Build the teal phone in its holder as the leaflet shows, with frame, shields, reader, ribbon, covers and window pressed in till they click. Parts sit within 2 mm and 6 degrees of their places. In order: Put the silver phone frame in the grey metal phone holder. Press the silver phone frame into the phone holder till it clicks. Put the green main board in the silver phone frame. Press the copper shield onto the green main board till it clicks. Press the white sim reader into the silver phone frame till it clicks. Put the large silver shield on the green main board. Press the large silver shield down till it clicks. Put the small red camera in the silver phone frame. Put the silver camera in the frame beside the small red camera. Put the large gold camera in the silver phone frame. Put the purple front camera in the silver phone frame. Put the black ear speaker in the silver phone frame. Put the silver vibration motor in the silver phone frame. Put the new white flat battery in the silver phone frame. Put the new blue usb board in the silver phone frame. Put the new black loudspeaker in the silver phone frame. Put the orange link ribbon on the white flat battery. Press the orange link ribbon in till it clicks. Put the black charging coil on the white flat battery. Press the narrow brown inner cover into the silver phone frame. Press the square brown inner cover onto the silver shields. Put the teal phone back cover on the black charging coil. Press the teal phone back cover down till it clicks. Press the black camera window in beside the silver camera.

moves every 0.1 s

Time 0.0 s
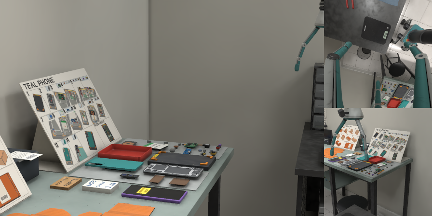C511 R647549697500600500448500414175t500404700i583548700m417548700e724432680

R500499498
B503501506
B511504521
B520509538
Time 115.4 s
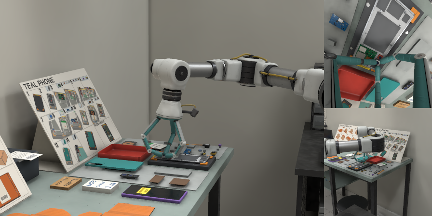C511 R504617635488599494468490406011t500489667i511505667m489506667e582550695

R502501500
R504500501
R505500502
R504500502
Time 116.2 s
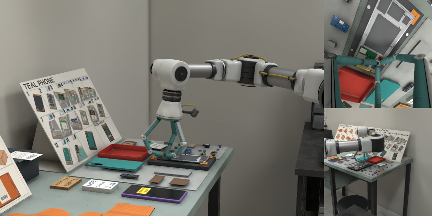C511 R505617636490599495468492406011t500490667i510506667m489506667e581550695

R501501499505500492500
R501501499504500493500
R501501499503500495500
Rt500504498i492495495m510496494
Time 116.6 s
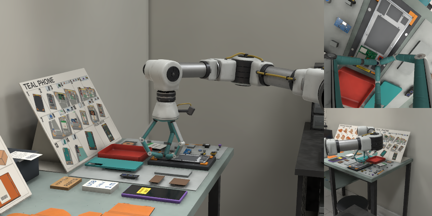C511 R505618636499600499468499405011t500490666i510506667m489506667e576549691

R501500499t500501500i497498499m503498499
Rt500499500i500500501m500500501
Rt500498500i501501500m499501500
Rt500497500i502501500m498501500
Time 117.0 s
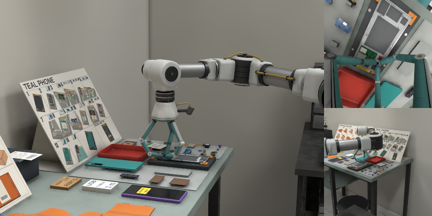C511 R505618636500600500468500405012t500489666i510507667m488506668e576549691

Ri503502500m498501500
hold
Ri503501501
Ri503501502
R500497499
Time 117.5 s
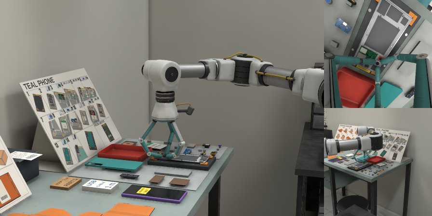C511 R506618636500600500468500405016t500487667i512508666m486507668e576549691

R500495499i503501502
R500492499
R500490498
R500490498t500498501i499499500
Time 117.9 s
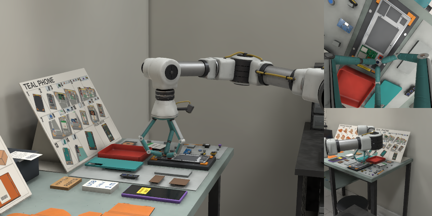C511 R505616636500600500468500405018t500487667i515509668m486507668e576548691

R500492498
Rm500501500
hold
R501498499
R501498499
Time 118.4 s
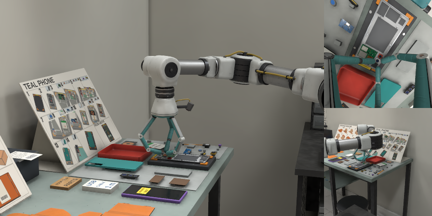C511 R505615636500600500468500405018t500485668i514508668m486508668e575548690

hold
hold
R506499501500494500500t500497500i502502500m498501500
R513499505500486500500
R524498511500474500500m498501500
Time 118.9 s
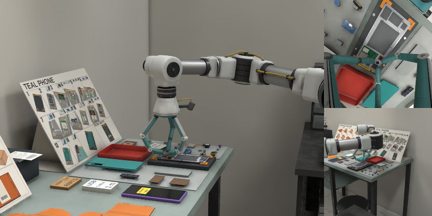C511 R507614637500600500473500404022t500482668i515509668m485509668e577548691

R535498517500462500500e529501523
R545498522500451500500e538502528
R552498525500443500500e546502531
R556497527500438500500
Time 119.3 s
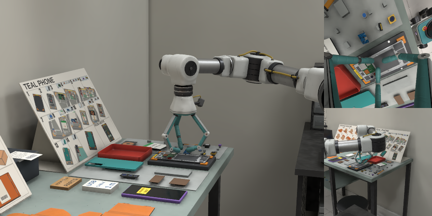C511 R522614644499600500530500405024t500482668i516510668m484509668e588548699

R558497528500436499500
R555497527501438499500
R551498524501443499500
R542499519501453499500
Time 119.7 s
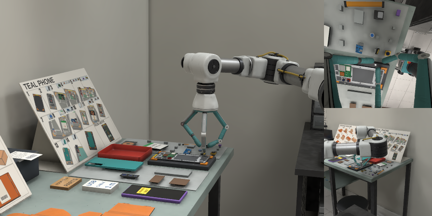C511 R540614652499600500583501445024t500482668i516510668m484509668e606550707

R533500514500463499500
R520502509500477499500
R511502504500488499500
R504502501
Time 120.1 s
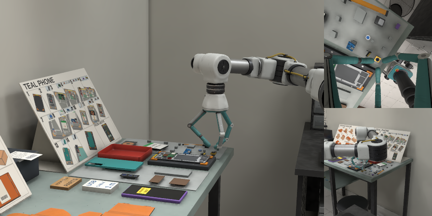C511 R546614655500600500595500468024t500482668i516510668m484509668e615551710

hold
R501500499
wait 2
R501500499
R501501499
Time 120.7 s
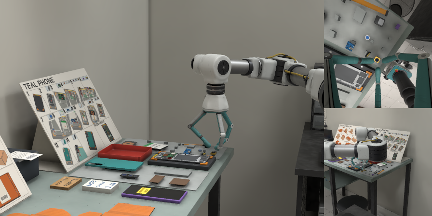C511 R547615655501600500595500469024t500482668i516510668m484509668e615551710

R500504499
R500506499
R500508499e505501502
R501509499
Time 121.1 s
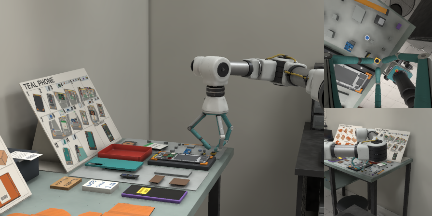C511 R547617655501600500595500468024t500482668i516510668m484509668e615552710

R501507499
R501506499
hold
hold
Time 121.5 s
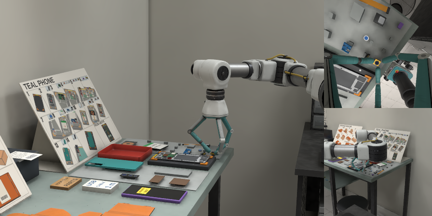C511 R547620655501600500595499468024t500482668i516510668m484509668e615552710

hold
Rt500503500i497498500m503498500
Rt500505500i496497500m505497500
Rt500505500i496497500
Rt500505500i495497500m505497500
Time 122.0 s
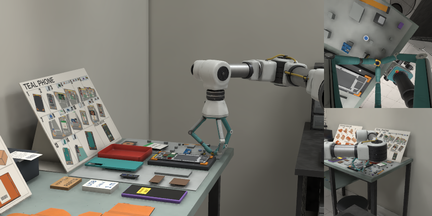C511 R547620655501600500595500468016t500486668i513507668m488507668e615552710

Rt500501499i497499498m503499498
Rt500503497i495497496m506497496
hold
Rt500504498i494497497
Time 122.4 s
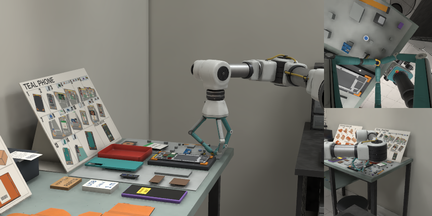C511 R547620655500600500595500468014t500487667i513507667m488507668e615552710

Ri493497497m506497497
Rt500505497m507496496
Rt500506497i492496496m508496496
Ri491495495m509495495
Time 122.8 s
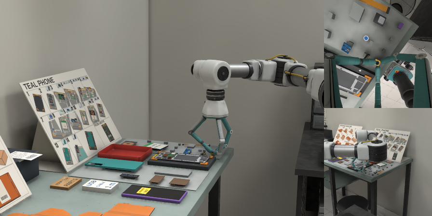C511 R547620655501600500595500468014t500487666i513507667m488507668e615552710

hold
R501497498t500508496i490494494m510494494
R501493498
R499488498
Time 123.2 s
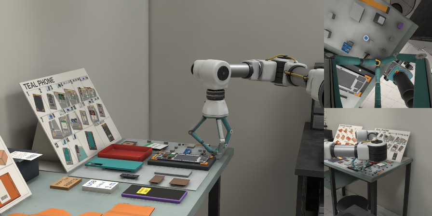C511 R547619655501600500595500468014t500487666i512507667m488506668e615552710

R497484497
R489484494
R478487489
R464491483
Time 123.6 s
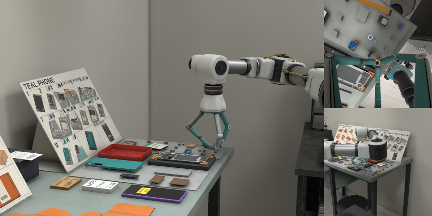C511 R544615654500600500595500468014t500487666i512507667m488506668e612551709

R451495477
R442497473e445496475
R436498470e442496470
R435499470e444496467
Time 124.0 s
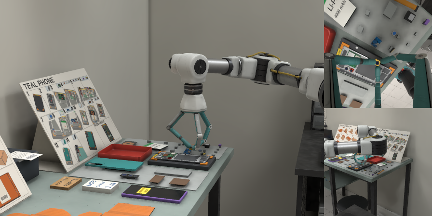C511 R526614647501600500595499468014t500487666i512507667m488506668e594549702

R437499470
R445499474
R455500478
R469501485
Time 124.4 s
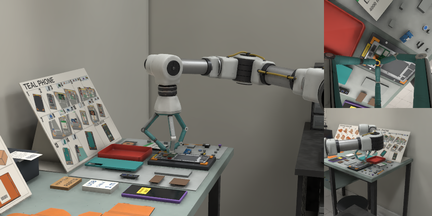C511 R508614640502600500595499468014t500487666i512507667m488506668e577548692

R482502491
R493502495
R498502498500501502500
hold
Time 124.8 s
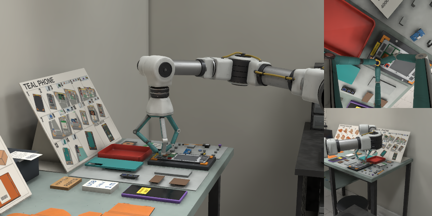C511 R502615638501600500595499468014t500487666i512507667m488506668e574549689

hold
hold
hold
R501499499503500502500
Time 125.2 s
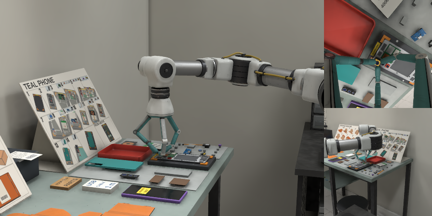C511 R501615638500600500595500468014t500487666i512507667m488506668e574549689

R500500499506500503500
R500502499508499504500
R500503499508499504500
R500504500506500503500
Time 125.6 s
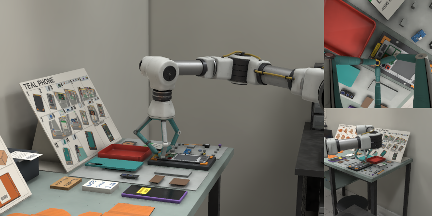C511 R501616638496600508595507469014t500487666i512507667m488506668e573548688

R500503500
R501503499
R501503499i491493495m511494494
R502502497
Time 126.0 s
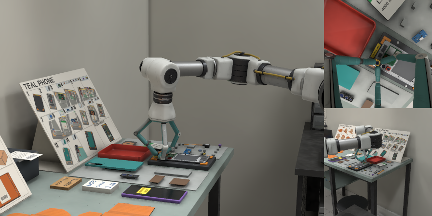C511 R501618639495599510594508468014t500487666i512507667m488506668e573548688

R502501496
R502500495
R502500495
R502499496
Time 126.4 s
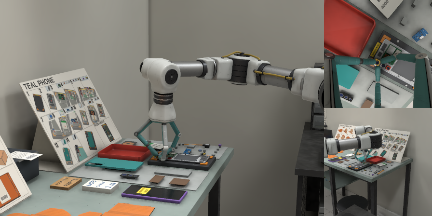C511 R501618638495599510594508468014t500487667i513507668m488506667e573548688

R503499497498500499500
R502500498495500497500
R501500499493500496500
R500500499493499496500
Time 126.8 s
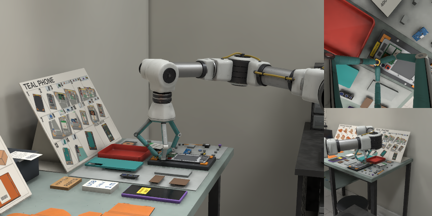C511 R502618637498600505595504468014t500487667i513506668m489505667e573549688

R500500499494499497500
R500500499496500498500
Rt500507496i492495496m507497496
R500500499t500502499i497498499m503499499
